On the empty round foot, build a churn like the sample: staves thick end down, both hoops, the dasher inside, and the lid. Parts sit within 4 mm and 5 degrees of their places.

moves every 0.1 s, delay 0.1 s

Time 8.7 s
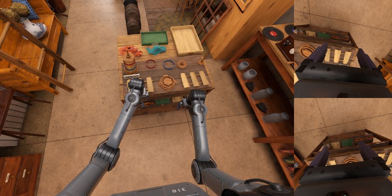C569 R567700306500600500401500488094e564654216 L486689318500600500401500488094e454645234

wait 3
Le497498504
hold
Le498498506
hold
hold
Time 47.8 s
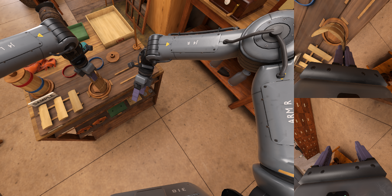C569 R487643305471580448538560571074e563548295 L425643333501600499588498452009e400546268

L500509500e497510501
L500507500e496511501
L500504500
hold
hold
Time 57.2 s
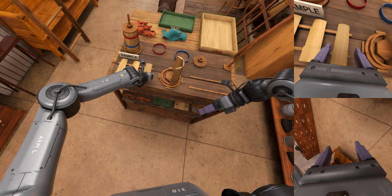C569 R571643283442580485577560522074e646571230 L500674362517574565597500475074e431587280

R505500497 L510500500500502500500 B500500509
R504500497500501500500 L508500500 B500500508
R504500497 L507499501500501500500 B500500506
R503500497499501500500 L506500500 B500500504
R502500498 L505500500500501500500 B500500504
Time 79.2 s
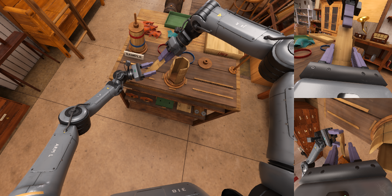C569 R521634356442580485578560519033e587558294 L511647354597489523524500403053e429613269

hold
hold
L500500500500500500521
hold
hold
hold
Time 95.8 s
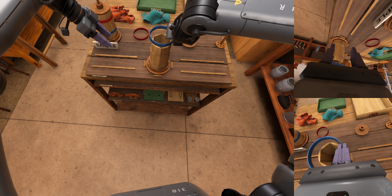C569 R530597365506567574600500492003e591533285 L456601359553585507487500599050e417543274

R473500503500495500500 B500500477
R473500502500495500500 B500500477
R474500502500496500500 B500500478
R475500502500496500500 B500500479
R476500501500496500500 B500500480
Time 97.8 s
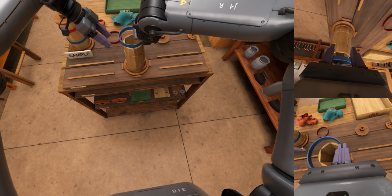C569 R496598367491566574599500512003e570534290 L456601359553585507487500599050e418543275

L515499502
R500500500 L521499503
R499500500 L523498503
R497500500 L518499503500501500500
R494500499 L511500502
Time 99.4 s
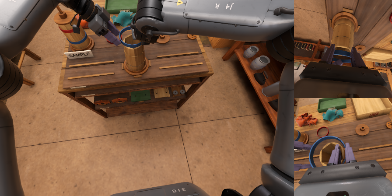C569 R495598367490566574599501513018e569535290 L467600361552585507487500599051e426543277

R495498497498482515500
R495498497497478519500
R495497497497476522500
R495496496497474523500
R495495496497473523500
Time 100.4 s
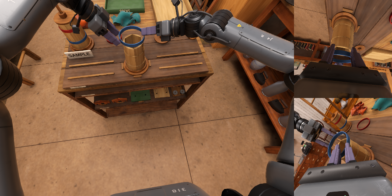C569 R496595366409532525540558570018e606564286 L466600361552585507487500599051e425543277

R495499496498479518500
R494499496499485513500
R493500497499491508500
R494500497499495505500
hold
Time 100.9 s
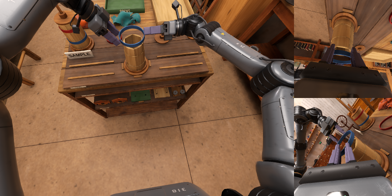C569 R496595366400507495501566575018e596577291 L466600361552585507487500599051e425543277

hold
R493499497
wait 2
R493502497 L506502500
R493505497 L506505500499501499500
R494508497499499501500 L506508500
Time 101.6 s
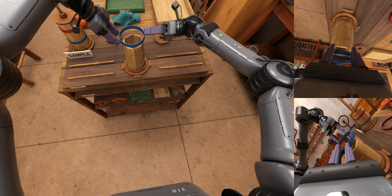C569 R497595366400505494499566575017e595578291 L466601361552585507487500599051e426543277

R494510498498499500500 L507509500499501498500
R493510498 L506510500499501498500
R493510497 L506510500
R493514497 L506514500
R493519497 L506520499
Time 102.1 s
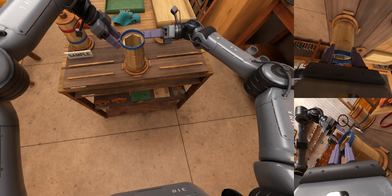C569 R497600366400506494499568574017e594581291 L467606361552585505487502599051e426546278

R493525497 L506525499
R493528497 L506528500
R493530497 L505530500
R493530497 L506530500
R493530497500499501500 L506530500
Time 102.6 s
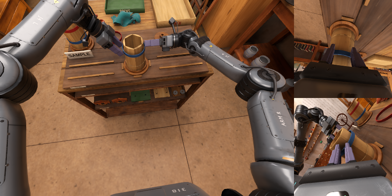C569 R497614366400506494499568574017e590587291 L467619361552585505487502599051e424553279

R493529497 L506529499
R493525497 L506525500
R493520497 L506521500
R493514498 L506514500
R493509497 L506508500
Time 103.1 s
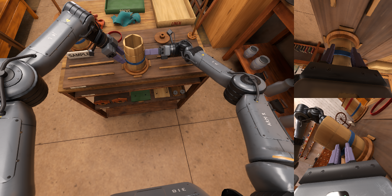C569 R497628366400505494499568574017e584595291 L467634361552585505487502599051e423562280

L506503500
L506501500
hold
hold
R498500498 L500500499
R505500499 L494500498
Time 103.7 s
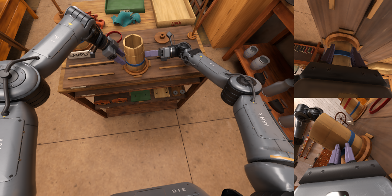C569 R497631366400505494499568574017e583596291 L467636361552585505488502599051e423563280

R514499501 L485500498
R520499503 L479499499501500500500
R515499502 L482497505506504502500
R507500501 L485497512513508505476
L485496522521513509500
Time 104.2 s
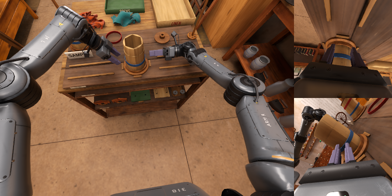C569 R504630367400505493498568574017e586596290 L459635362551586508493495600050e418562279

L481494530528518513500
L480493535531522518500
L478492537532523521500
L478492537531523525500
L477491537530522528500
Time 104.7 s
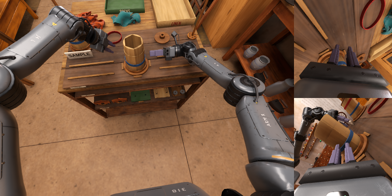C569 R504630367400505493498568574017e586596290 L448632380533585540538449577026e413558277

L478490538528521530500e503501501
L478490537525520532500e506508503
L477490537523519535500e511509505
L477489536521517537500e513514506
L480490531517513534500e515516507
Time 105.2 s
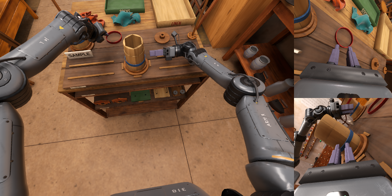C569 R504630367400505493498568574017e586596290 L435626400507570571590464526026e417558278

L484493525512510529500e516518506
L489495517508506521500e512515504
L494498509505503512500
L497499504
hold
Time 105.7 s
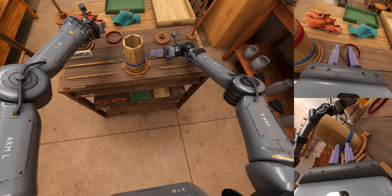C569 R504630367400505493498568574017e586596290 L429623411492556583600500509026e423566280

hold
hold
L498500500
L495500499500499500500 B500500498
L491500497 B500500495
L489500495500498500500 B500500492
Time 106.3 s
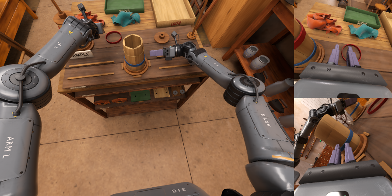C569 R504630367400505493498568574017e585596290 L427623410492556583599500510026e423566280

L485500494500498500500 B500500489
L481500493500498500500 B500500487
L477500491500497500500 B500500485
L475500489500496500500 B500500483
L473500488500496500500 B500500481
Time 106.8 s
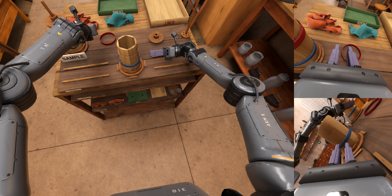C569 R504630367400505493498568574017e585596290 L417623406488556582599500515026e414564277

L472500487500496500500 B500500480
L470500486500496500500 B500500479
L469500485500496500500 B500500478
L469500484499496500500 B500500478
L469500483499495500500 B500500478
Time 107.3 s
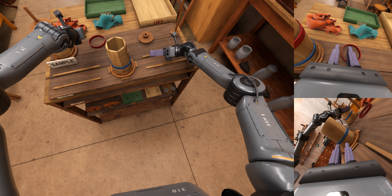C569 R504630367400505493498568574017e585596291 L400623399481556581597500523026e402560272

L469500483500495500500 B500500478
L471500483500496500500 B500500478
L472500484500496500500e484494487 B500500479
L474500484500496500500e486493488 B500500480
L477500485500497500500 B500500482
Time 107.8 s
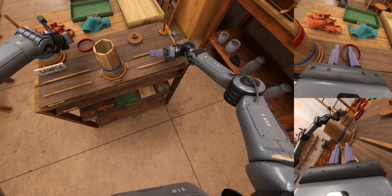C569 R504630367400505493498568574017e585596291 L384623390474556579595500531026e391557265

L479501486500497500500 B500500484
L481500488500497500500 B500500486
L485499490500498500500 B500500488
L489500492500498500500 B500500490
L491500494 B500500493
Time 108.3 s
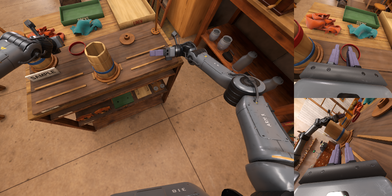C569 R504630367400505493498568574017e585596290 L374623383470556577593500536026e384556259

L494500496 B500500496
hold
hold
hold
hold
L499504503
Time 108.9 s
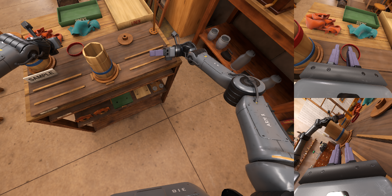C569 R504630367400505493498568574017e586596290 L371623381470556577593500537026e383556258

L496509508e504512507
L493517515e509522513
L491523520
L492523520
L494518517
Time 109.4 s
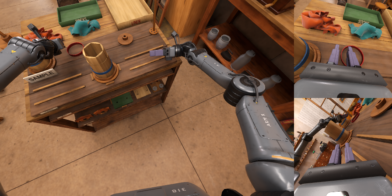C569 R504630367400505493498568574017e586596290 L368631389470556577593500537026e387564263

L496511510e512517508
L498505503e503512503
L498502500500499500500
hold
hold
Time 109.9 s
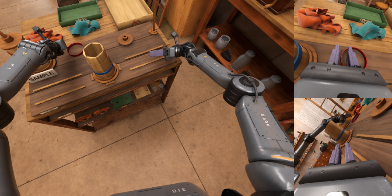C569 R504631367400505493498568574017e585596290 L367636392469556577593500537026e393572268

hold
hold
L500503500
L500508501
L501514501
L502518501
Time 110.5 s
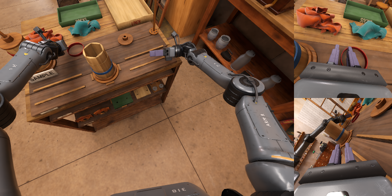C569 R504631367400505493498568574017e585596290 L367638393469556577593500537026e394574268

L502520501
L501518501
L500513501
L501507501500500500474
hold
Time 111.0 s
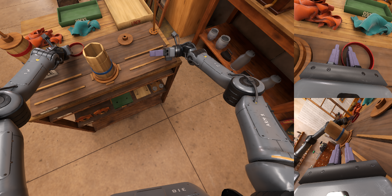C569 R504631367400505493498568574017e585596290 L367647393469556577593500537026e398580270

hold
hold
hold
hold
hold
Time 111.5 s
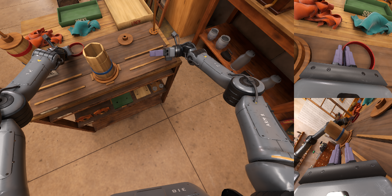C569 R504631367400505493498568574017e585596290 L367648393469556577593500537004e398581270

hold
R500500500499500500533 L499498500
R501498500495500498500 L500489500
R501495500490501495500 L500477500
R502490501481502490500 L499459500
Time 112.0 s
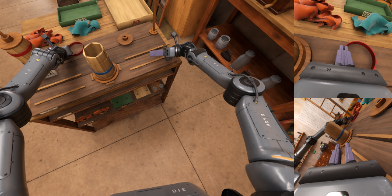C569 R504630367400506493499570571017e586596290 L367646393469556577593500537003e397579270

R504486501472504485500 L501445500
R505483501465507481500 L505439497
R506482500460509479500 L512439491e486458486
R507481499459513478500 L523439481
R507481499461516478500 L534443472
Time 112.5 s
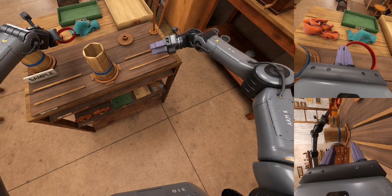C569 R506622367405530493528594521050e592579292 L370617391469556577593500537003e389560264

R507480500462519478500 L542457466
R507481500463521478500 L547473463500499500500
R507480500465524478500 L549488461
R507480500466526478500 L549498461499499500500e498489493
R508480500469529479500 L549503461e503489498
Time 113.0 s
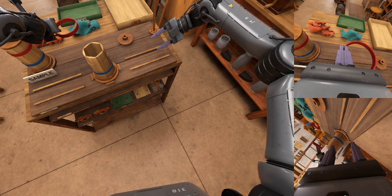C569 R510611367421561494553562441050e587560294 L393596372468555577592500538003e380546252

R507479500472530479500 L548504462
R506482499476528482500e461474499 L546503464
R502486500482524485500e466478497 L540502469500499500500
R497493500489516490500e475488498 L529502477
R492497499494509494500e484494499 L519503485e512490507
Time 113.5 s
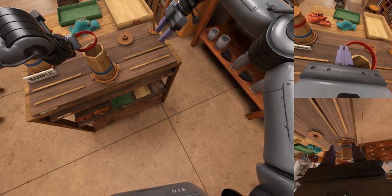C569 R514601366443582494520506402050e568545294 L418596351468555577592500539003e384540253

R490500498e492497499 L510503493e510489503
R488502498e497500500 Le506491501
R489503498500500500500 L501501500
R491502499
R495502500
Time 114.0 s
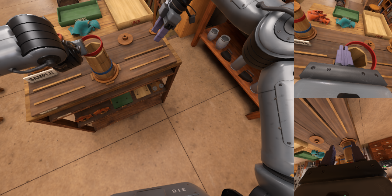C569 R509601366447585493512500401050e563544294 L423597347467556576592500539003e388536255

hold
hold
hold
L502500501 B500500501
L505500503 B500500504
L507500504500501500500 B500500507
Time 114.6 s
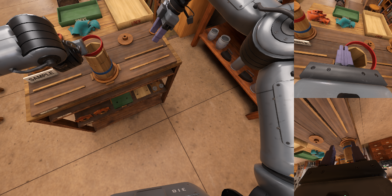C569 R507601366447585493513500401050e563544294 L423597347467556576592500539003e388536255

L510500505500502500500 B500500509
L513500506500503500500 B500500512
L515500508500503500500 B500500514
L517500509500503500500 B500500516
L520500509500504500500 B500500518
